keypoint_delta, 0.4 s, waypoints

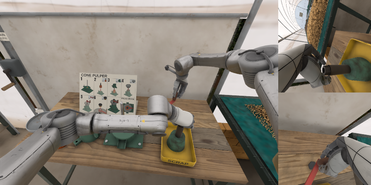R 238 496 657, -24 93 -27, 61 36 71, 19, tips 16 33 134, 25 68 135, 6 68 135, -11 63 132. L 212 491 413, 22 80 56, -94 2 35, 24, tips 14 -23 134, 16 -79 135, 7 -47 73, -11 -44 66. Base. Head -9 36. Camera 1537, 0 59 81, 100 0 0

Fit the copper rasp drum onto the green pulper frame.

R500499500509505510491495490t500516495i498489497m501495498r500500500 L497489493495501502503500499t500501500i500499500m500500506r500500505 B500500500
